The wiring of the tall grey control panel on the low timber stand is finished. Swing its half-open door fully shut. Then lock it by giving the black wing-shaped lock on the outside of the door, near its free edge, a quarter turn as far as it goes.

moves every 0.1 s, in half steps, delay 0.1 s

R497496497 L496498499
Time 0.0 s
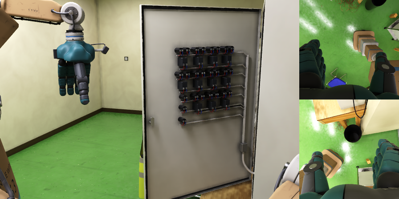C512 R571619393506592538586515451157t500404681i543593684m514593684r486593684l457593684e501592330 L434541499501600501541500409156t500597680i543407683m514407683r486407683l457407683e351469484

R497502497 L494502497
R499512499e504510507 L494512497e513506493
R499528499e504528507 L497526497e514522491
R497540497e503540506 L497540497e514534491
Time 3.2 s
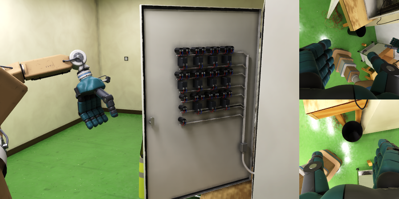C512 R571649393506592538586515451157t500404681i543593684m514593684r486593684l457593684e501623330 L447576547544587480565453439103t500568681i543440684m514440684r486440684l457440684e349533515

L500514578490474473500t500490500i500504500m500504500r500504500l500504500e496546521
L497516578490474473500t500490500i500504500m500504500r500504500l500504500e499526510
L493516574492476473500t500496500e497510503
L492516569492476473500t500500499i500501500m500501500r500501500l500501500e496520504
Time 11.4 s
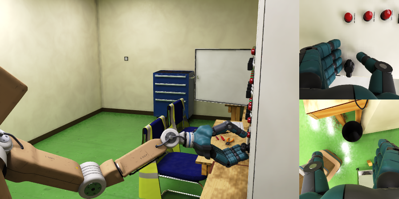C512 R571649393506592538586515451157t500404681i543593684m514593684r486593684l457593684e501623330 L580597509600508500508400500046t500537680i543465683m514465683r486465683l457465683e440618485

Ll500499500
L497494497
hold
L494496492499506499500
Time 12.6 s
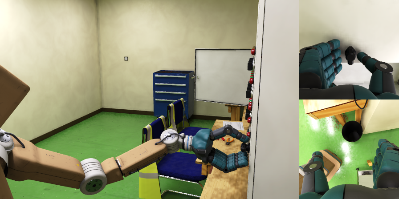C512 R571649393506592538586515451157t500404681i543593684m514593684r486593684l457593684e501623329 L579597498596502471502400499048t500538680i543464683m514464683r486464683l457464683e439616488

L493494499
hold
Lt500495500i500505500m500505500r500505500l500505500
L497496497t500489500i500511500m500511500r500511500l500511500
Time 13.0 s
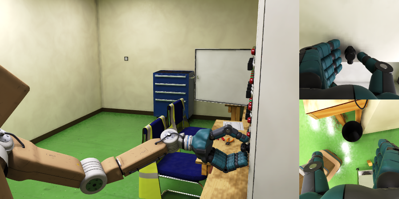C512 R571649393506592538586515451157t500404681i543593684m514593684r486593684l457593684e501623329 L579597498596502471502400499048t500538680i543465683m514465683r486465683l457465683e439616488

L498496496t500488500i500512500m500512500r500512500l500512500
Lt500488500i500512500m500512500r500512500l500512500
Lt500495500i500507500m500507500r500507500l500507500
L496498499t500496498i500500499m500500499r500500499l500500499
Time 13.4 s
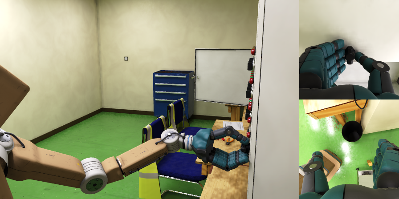C512 R571649393506592538586515451157t500404681i543593684m514593684r486593684l457593684e501623329 L579597498596502471501400499025t500529681i543478683m514478683r486478683l457478683e440616488

Lt500487494i500501498m500501498r500501498l500501498
L498498496t500477490i500506497m500505497r500506497l500506497
L497500497507500498500t500477490i500507497m500507497r500507497l500507497
L497502497522500494500t500477491i500509497m500509497r500509497l500509497
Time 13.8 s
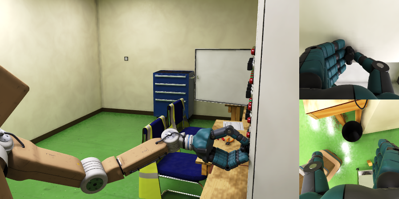C512 R571649393506592538586515451157t500404681i543593684m514593684r486593684l457593684e501623329 L580596498596501471501400499021t500525679i543478682m514478682r486478682l457478682e440615488

L497502497539500488500m500510497
L496502499552500483500
L494496497492500503500r500508498
hold
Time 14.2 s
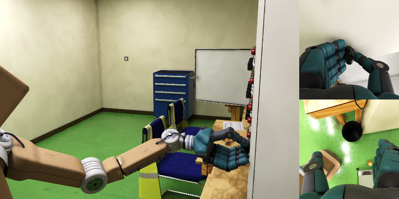C512 R571649393506592538586515451157t500404681i543593684m514593684r486593684l457593684e501623329 L580597498595502470494404474020t500525678i543479682m514479682r486479682l457479682e440615488

hold
R496496499
hold
L496496499501500499500
L496496499508504494500
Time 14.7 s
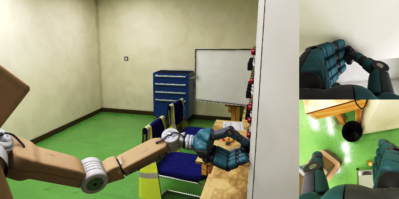C512 R571649393506592538586515451157t500404681i543593684m514593684r486593684l457593684e501623329 L580597497595502470499401488020t500525678i543479682m514479682r486479682l457479682e440615488

L497496497518508490500
L497496497529506487500
L497496497539502482500
L496494496550502479500
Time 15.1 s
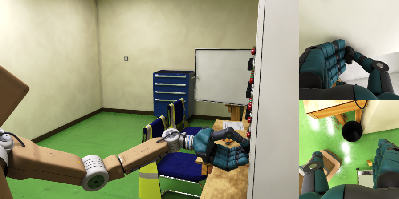C512 R571649393506592538586515451157t500404681i543593684m514593684r486593684l457593684e501623329 L580597498594501467491404472020t500525678i543479682m514479682r486479682l457479682e441613488

L496492496557502478500
L496492496565502476500
L496490496567502473500
L496490493567502473500
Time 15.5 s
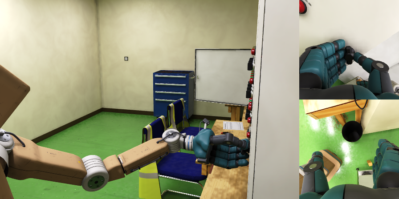C512 R571649393506592538586515451157t500404681i543593684m514593684r486593684l457593684e501623329 L580598498594501467477429434020t500524678i543478682m514478682r486479682l457479682e441613488

L496488493566502474500
L494486492557502478500
L494486492550502479500
L496486490542504482500
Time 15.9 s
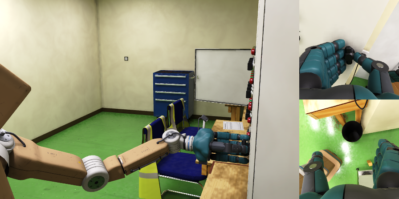C512 R571649393506592538586515451157t500404681i543593684m514593684r486593684l457593684e501623329 L580598499594501467469470410020t500524678i543478682m514478682r486478682l457478682e441614488

L494484489534504488500t500480492
L494484489528502491500
L494484486524504490500
L494484486520504491500
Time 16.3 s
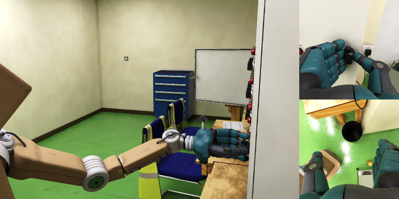C512 R571649393506592538586515451157t500404681i543593684m514593684r486593684l457593684e501623329 L580598499595501467467495406020t500524678i543478682m514478682r486478682l457478682e441614489

L494484486518504493500
L494484486518504493500
L495484485517504494500
L495484485518502495500
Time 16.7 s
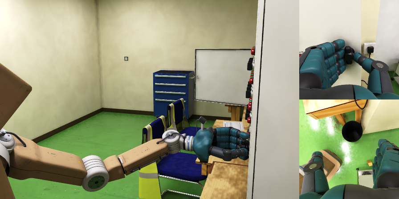C512 R571649393506592538586515451157t500404681i543593684m514593684r486593684l457593684e501623329 L580598499594500467467510406020t500524678i543478682m514478682r486478682l457478682e440614489

L495484485520502494500
L493494493497500500500
R497496497
hold
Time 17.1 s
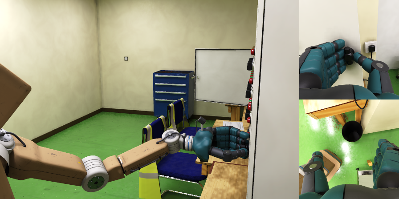C512 R571649393506592538586515451157t500404681i543593684m514593684r486593684l457593684e501623329 L580598499595500468468513406020t500524678i543478683m514478683r486478683l457478683e440614489

hold
R499498499
L497496492t500485495i500507498m500509497r500507498l500507498
Lt500495498i500502499m500503499r500502499l500502499
Lt500501500i500499500m500499500r500499500l500499500
Lt500501500i500499500m500499500r500499500l500499500
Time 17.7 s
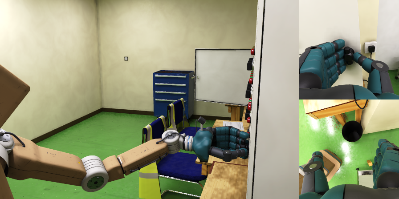C512 R570649393506592538586515451157t500404681i543593684m514593684r486593684l457593684e501623329 L580598499595500468468514406021t500524678i543477683m514477683r486477683l457477683e440614489

L494494494t500502500i500499500m500499500r500499500l500499500
L491496497t500502500i500498500m500498500r500498500l500498500
L484496499t500507500i500495500m500494500r500495500l500495500
L475498503t500514501i500489500m500486500r500489500l500489500
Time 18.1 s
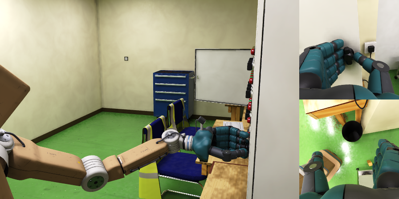C512 R571649393506592538586515451157t500404681i543593684m514593684r486593684l457593684e501623329 L579598499595500467468513406026t500526679i543474683m514474683r486474683l457474683e440614489

L466498509t500519501i500484500m500479499r500484500l500484500
L455498512t500519501i500484500m500481500r500484500l500484500
L444496510t500514501m500488500
L424496502m500495500
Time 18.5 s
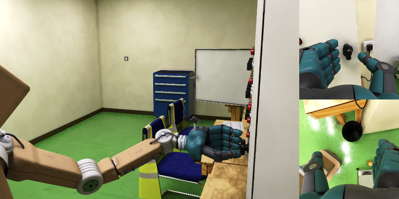C512 R571649393506592538586515451157t500404681i543593684m514593684r486593684l457593684e501623329 L572598501595501468468513406060t500543680i543457683m514457683r486457683l457457683e435618491

L405496495
L402496492
L415496493
L450496494
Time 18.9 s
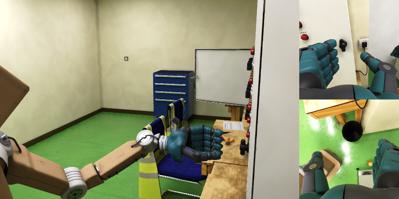C512 R570649393506592538586515451157t500404681i543593684m514593684r486593684l457593684e501623329 L553597500595501468468513406068t500548680i543454683m514454683r486454683l457454683e419628495

hold
hold
L500496497500502500500
L496496499
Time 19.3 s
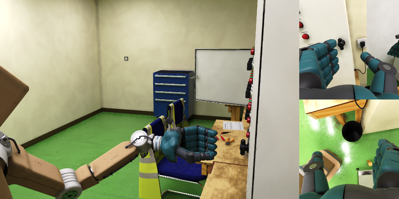C512 R571649393506592538586515451157t500404681i543593684m514593684r486593684l457593684e501623329 L550598500595500467468513406068t500548680i543454683m514454683r486454683l457454683e414630497

hold
hold
hold
hold
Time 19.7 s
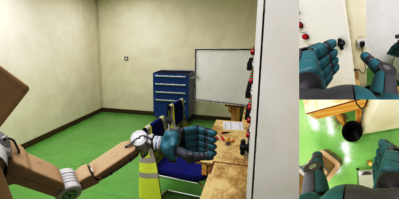C512 R570649393506592538586515451157t500404681i543593684m514593684r486593684l457593684e501623329 L549598500594500467467513406068t500548680i543454683m514454683r486454683l457454683e414630497

hold
hold
hold
hold
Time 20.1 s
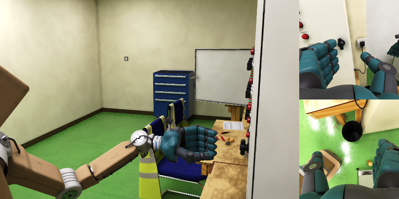C512 R571649393506592538586515451157t500404681i543593684m514593684r486593684l457593684e501623329 L549598500594500467467513406068t500548680i543454683m514454683r486454683l457454683e414630497

hold
hold
hold
hold
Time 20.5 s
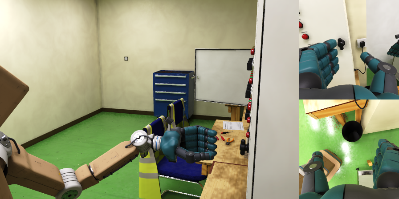C512 R571649393506592538586515451157t500404681i543593684m514593684r486593684l457593684e501623329 L549598500594500467467513406068t500548680i543454683m514454683r486454683l457454683e414630497

done
